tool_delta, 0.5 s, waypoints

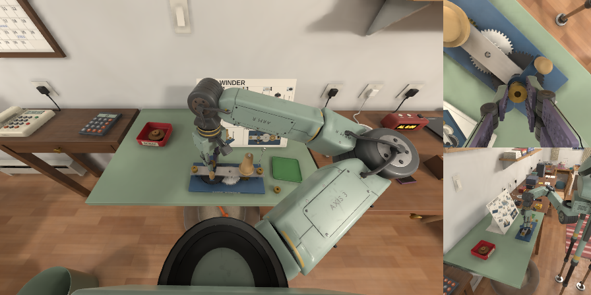R -34 426 306, 0 100 0, -76 0 -65, 22. Base. Head 1 49. Camera 542, 0 75 66, 100 0 0

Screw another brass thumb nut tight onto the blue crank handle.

R500500502499500604495 B500500500 E500500
